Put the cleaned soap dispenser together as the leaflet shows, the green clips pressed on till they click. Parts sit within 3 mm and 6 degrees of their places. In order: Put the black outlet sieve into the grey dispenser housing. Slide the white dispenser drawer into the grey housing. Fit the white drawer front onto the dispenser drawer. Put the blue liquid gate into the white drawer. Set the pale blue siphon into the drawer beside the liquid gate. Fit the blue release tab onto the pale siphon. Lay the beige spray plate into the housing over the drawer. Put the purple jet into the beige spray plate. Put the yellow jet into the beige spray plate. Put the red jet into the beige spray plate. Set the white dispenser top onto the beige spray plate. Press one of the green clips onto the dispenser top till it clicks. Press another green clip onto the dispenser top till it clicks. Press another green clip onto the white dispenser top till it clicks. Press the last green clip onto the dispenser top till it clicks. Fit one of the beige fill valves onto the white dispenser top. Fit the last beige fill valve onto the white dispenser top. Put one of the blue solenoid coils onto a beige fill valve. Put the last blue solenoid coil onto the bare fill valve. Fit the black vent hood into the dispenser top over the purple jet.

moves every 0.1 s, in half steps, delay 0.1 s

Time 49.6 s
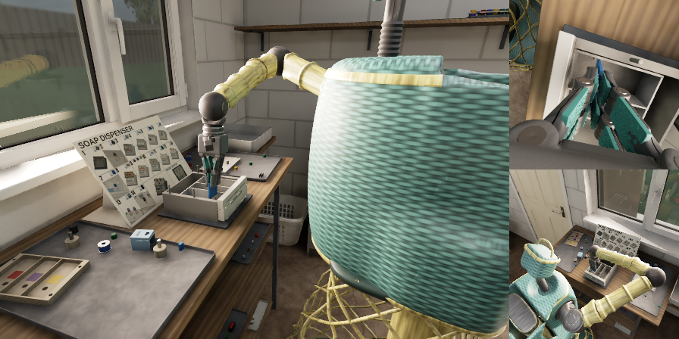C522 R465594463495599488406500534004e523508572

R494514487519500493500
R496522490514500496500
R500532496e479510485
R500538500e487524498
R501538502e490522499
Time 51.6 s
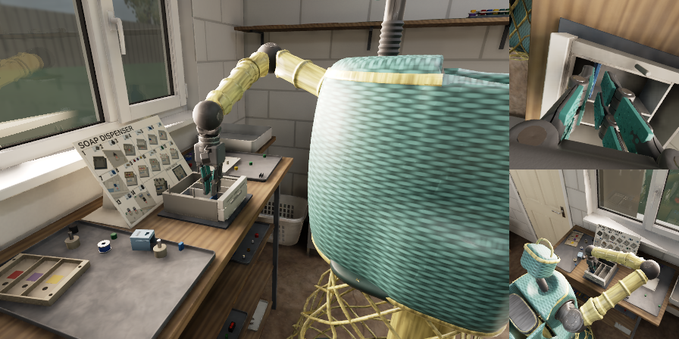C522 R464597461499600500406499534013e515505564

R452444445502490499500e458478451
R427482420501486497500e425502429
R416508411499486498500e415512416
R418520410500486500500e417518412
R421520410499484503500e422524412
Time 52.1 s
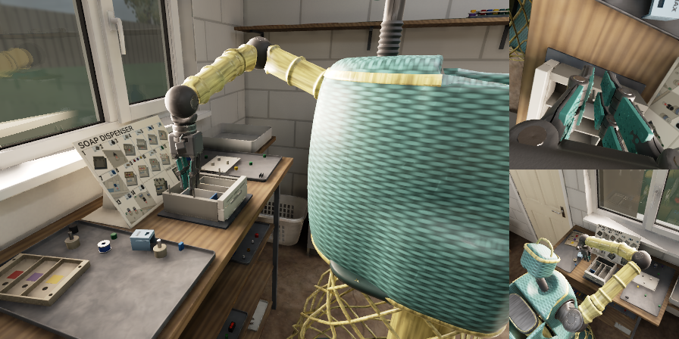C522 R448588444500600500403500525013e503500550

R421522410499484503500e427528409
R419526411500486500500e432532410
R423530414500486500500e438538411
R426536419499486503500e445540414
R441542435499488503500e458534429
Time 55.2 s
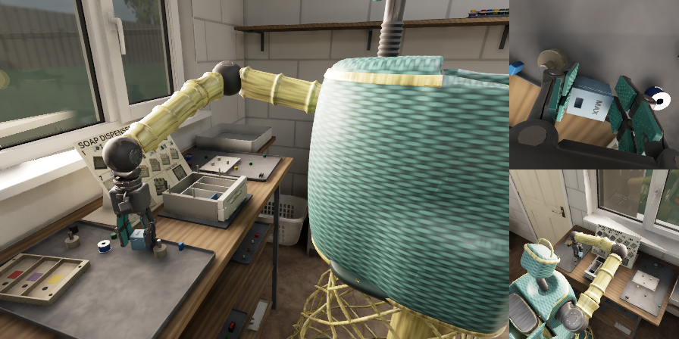C522 R421612413500600500400500507051e476520514

R512410516499502498500e520456525
R526408538499506498500e532448544
R544424560500508500500e543452565
R558444575500510500500e552458581
R563460586501512497500e557466585
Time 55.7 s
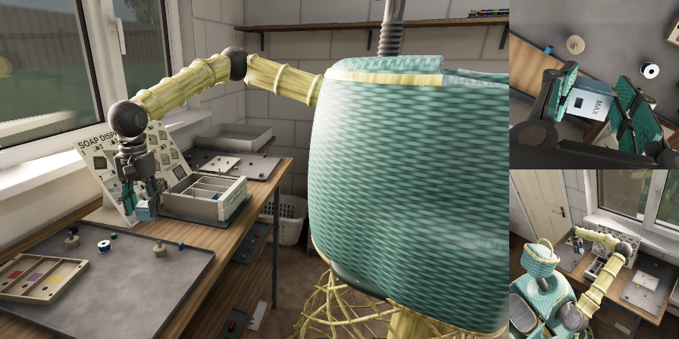C522 R426591420499600499401500510051e483508523

R565468589501514497500e563472586
R566474588501514497500e567474585
R568474590502512499500e572478585
R568474590502512499500e577478582
R568478590502512499500e581484581
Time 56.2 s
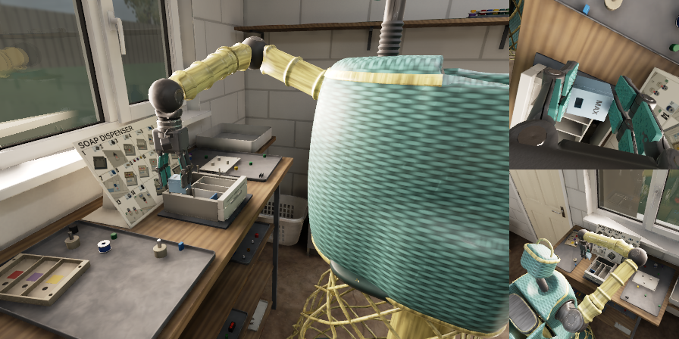C522 R443582443499600499402500521051e501500547

R568486590501514497500e585488579
R562510584501512497500e578500572
R554544572501510497500e560522562
R539564551502508499500e536530543
R519564526e511528521
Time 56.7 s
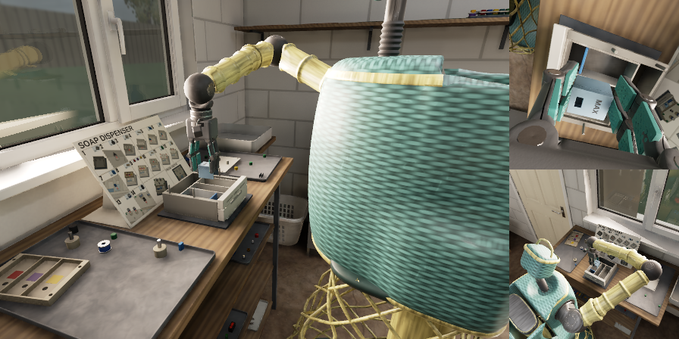C522 R460583466500600499405500532051e521499566

R505546508e498520508
hold
R502502499500500500500
R502498499
hold
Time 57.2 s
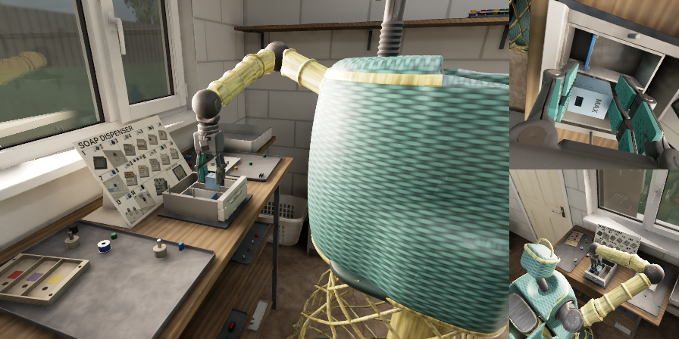C522 R463593469500600500406500534051e522504569

R498500501496500500500
R499498503489500505500
R503498505483500506500
R504498507483500506500
R503502505489500505500
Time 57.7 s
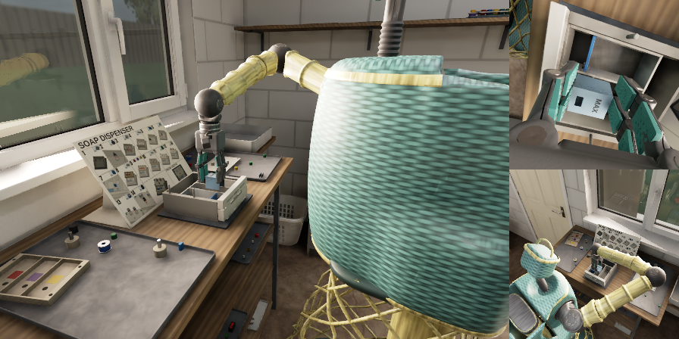C522 R463593470497600493406500534051e526506573

R500508504494500501500
R501510502e504512507
R501510502e498510501
R500510500506500499500e485504491
R499512494512500497500e472488477
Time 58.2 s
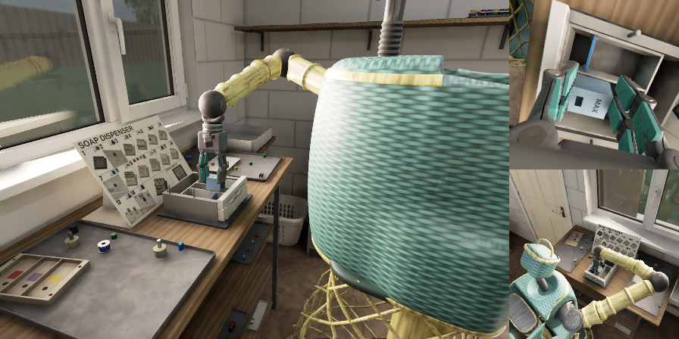C522 R464594471496599487406500534051e530510577

R496512490517500494500e458478463
R494514487522500494500e448474454
R496520490519500493500e451486460
R499528494
R499536498
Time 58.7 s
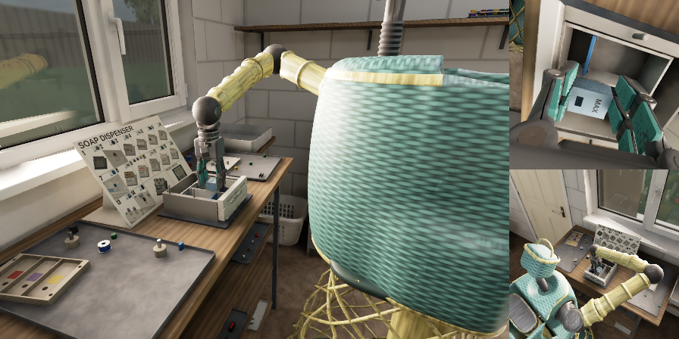C522 R463599469501600502406500534051e519506568

R500538500501500502500
R502534499
R501526497e493518500
R499518498
R500508500
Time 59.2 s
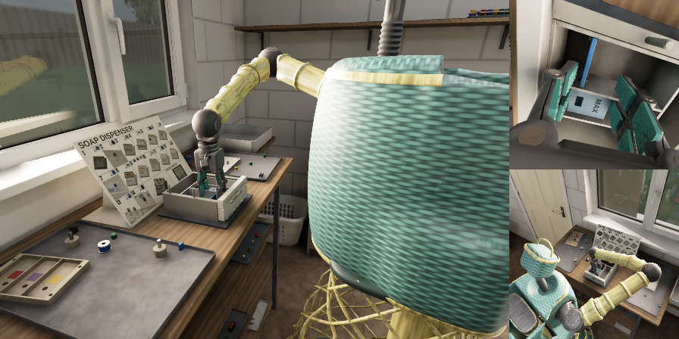C522 R463608469501600504406500534051e516510567

R500502500
hold
hold
R500502500500500500510
R500502500500500500507
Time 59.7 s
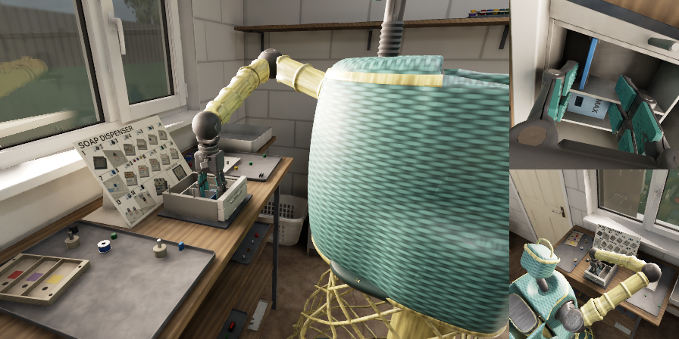C522 R463608469501600503406500534051e516511567

hold
hold
R500484500
R500460500
R500432496e517470504
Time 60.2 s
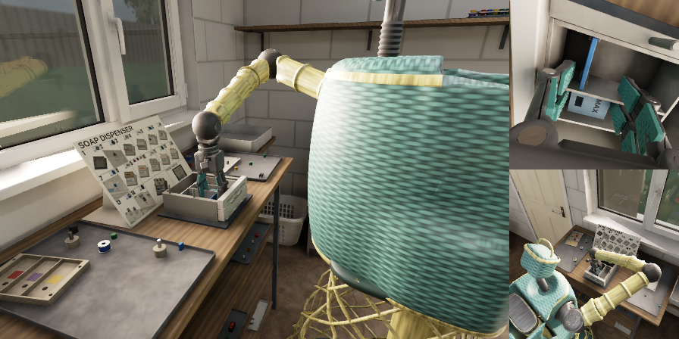C522 R463608469501600503406500534058e516510567

R499410491497502499500e523460502
R491412470490502504500e514464496
R482436433481502507500e493486488
R474468405475504509500e471514483
R468496395470506509500e459534479
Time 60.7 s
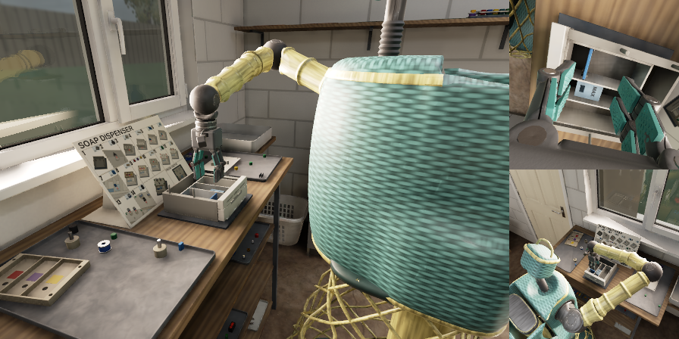C522 R461588462498600496406500535058e519502566

R468514391468504513500e456542478
R469520390468504513500e453550477
R471520389468504513500e452554476
R469522390468506513500e453556473
R472534398469506515500e455564474
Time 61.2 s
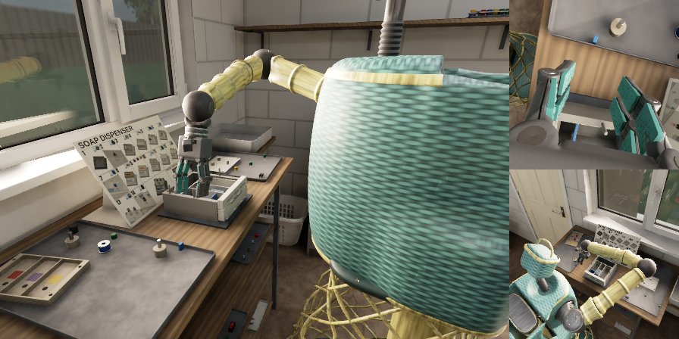C522 R453590433488595470408500539058e506512559

R475552407472504512500e456568471
R482560429477502509500e465568477
R489560460487502506500e478558488
R497544483493502504500
R501522497
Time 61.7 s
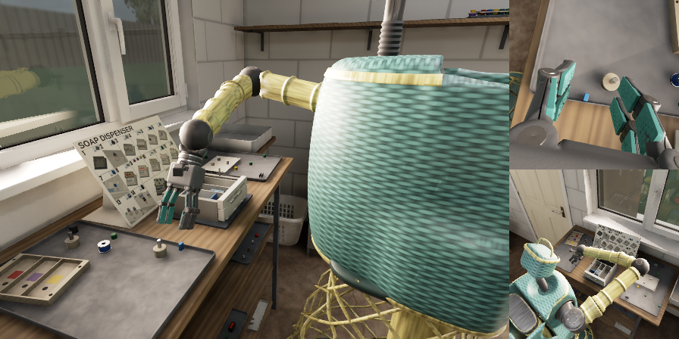C522 R447602413478585453409500542058e496528552

hold
hold
R501502497
R499506498500500500460
R500516500
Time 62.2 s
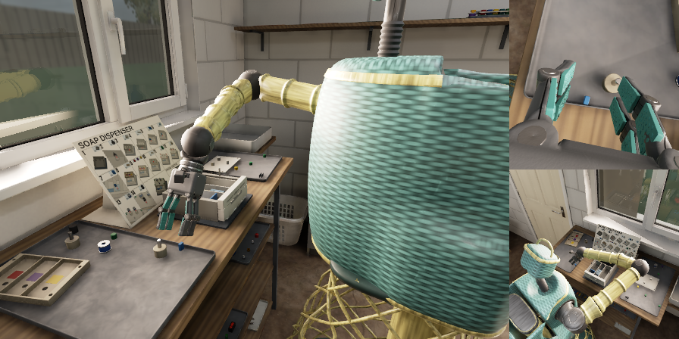C522 R447605412477585452410500543058e496530552

R501524502500502500500
R501528502
R500532500500502500500e495524496
R500538500e495530496
R500532500e497526499
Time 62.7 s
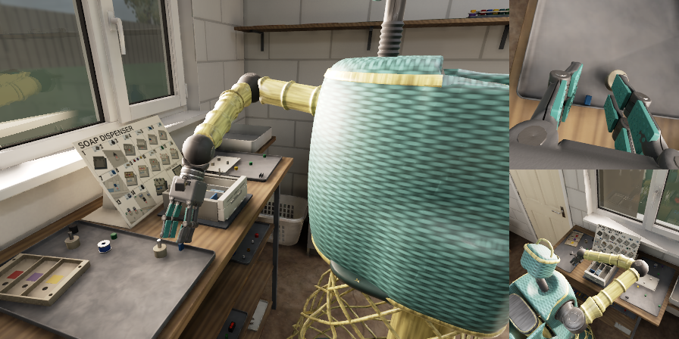C522 R447611413477585452410500544030e495533552

R500516500e498510497
Re499500498
hold
hold
R500500500500500500482
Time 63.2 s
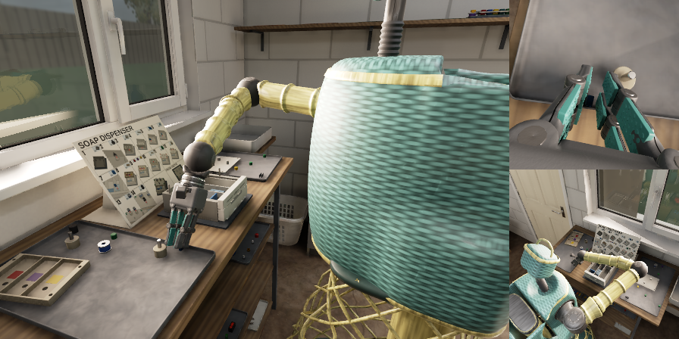C522 R447616413477585452410500544018e495536551

hold
hold
hold
R500488500
R500462500
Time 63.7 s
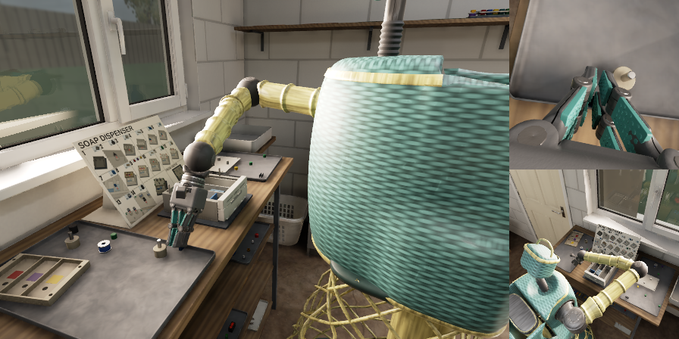C522 R447616413477585452410500544007e495536551

R506440513e517460516
R515426535502498499500e534456533
R522430562500496500500e557462558
R528446584500494500500e574470570
R533462595499494498500e586484578
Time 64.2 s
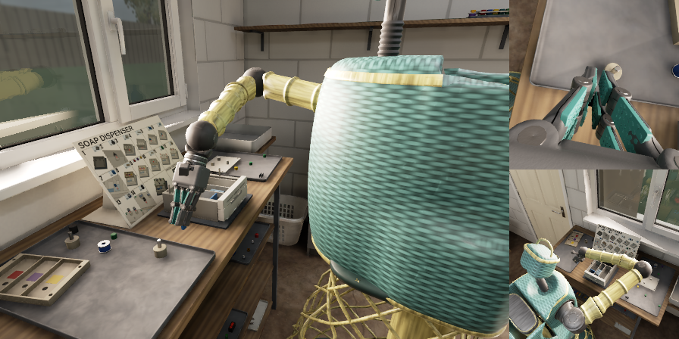C522 R449601420477585452410500543007e502527558

R535470598499494498500e593492579
R535472598500494500500e596500575
R535472598502494499500e598502571
R534474601502494499500e605502567
R534478601499494498500e608506560
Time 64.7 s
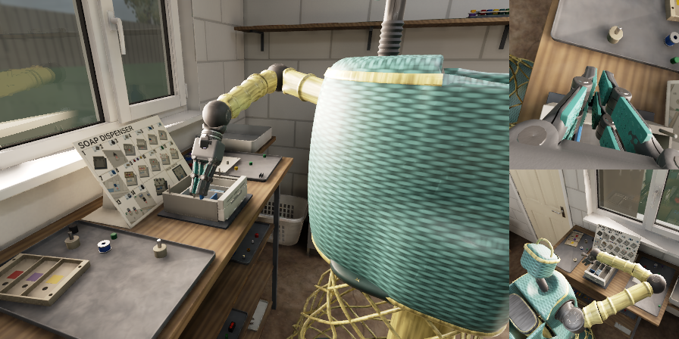C522 R458592446479585451408500538007e527525579

R534496597499494498500e600520551
R530522587502494499500e590528546
R523546563502496499500e564534531
R510554531e528534515
R503544508
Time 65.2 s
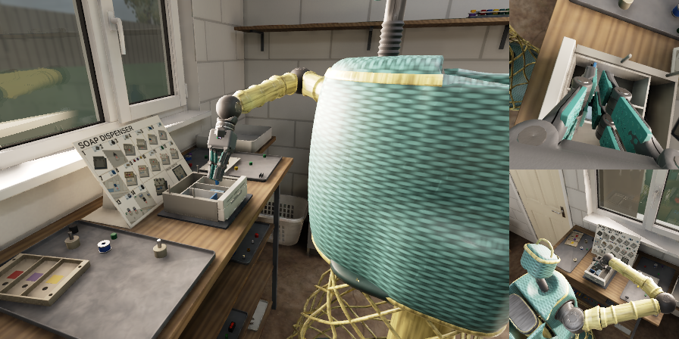C522 R467593469482584450406500534007e551530592

hold
R500504500
R500500500
hold
R500504500
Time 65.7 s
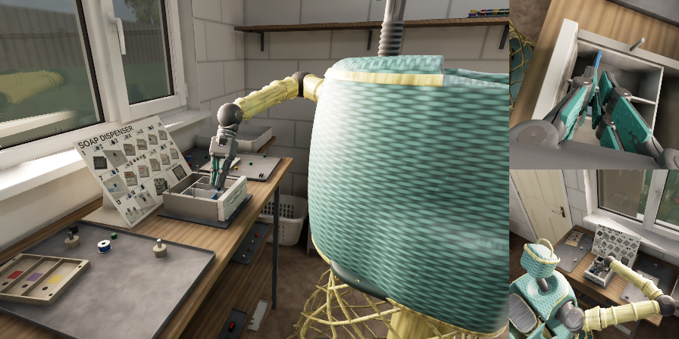C522 R467599471482585450406500534007e552533592

R500510500498500501500
R501514502
R501514502
R500512500
R499510498
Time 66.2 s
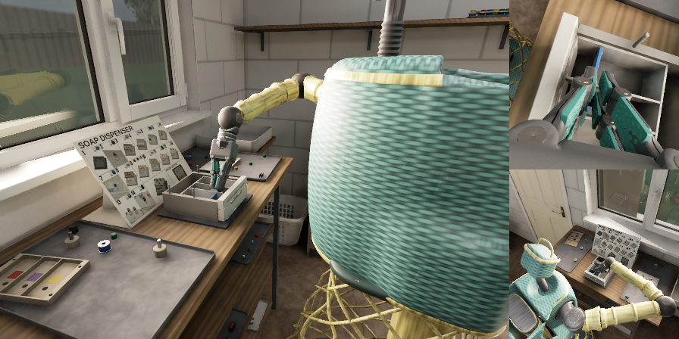C522 R467602471482584449406500534007e552534592

R499508498
hold
hold
R500504500500502500510
R500504500500500500507
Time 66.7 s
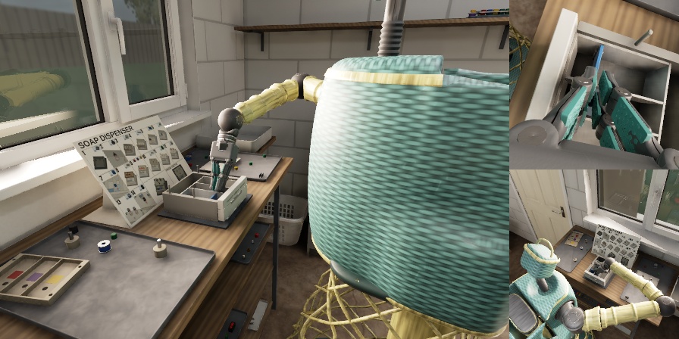C522 R467603471481584449406500534007e552535592

R499500498500500500500
R499500498
hold
hold
R500486500
R500460500e504488500
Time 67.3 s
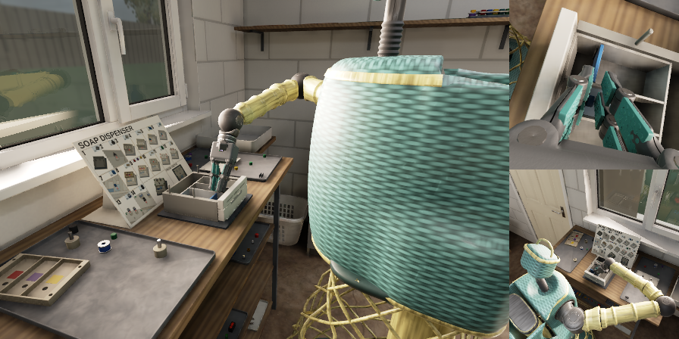C522 R467604471481584449406500534014e552535592

R508438495e510476501
R524430485e512466500
R537450480
R543484478
R534506483
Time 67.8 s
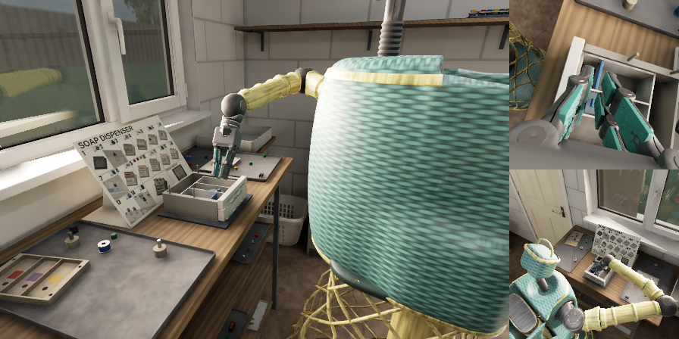C522 R471590469481584450406499534014e555528593

R516508492
hold
hold
hold
B500500505
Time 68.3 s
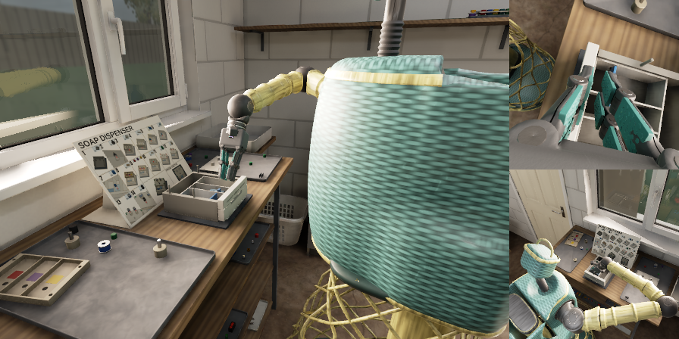C522 R476591467481584449406500534014e556528593

B500500518
B500500535
R497500495 B500500551
B500500560
B500500561
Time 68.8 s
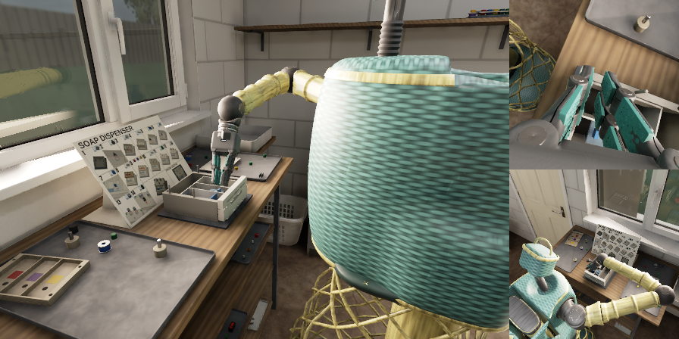C522 R470591454487584447403500523014e539528590

B500500555
B500500543
B500500526
hold
R503498503
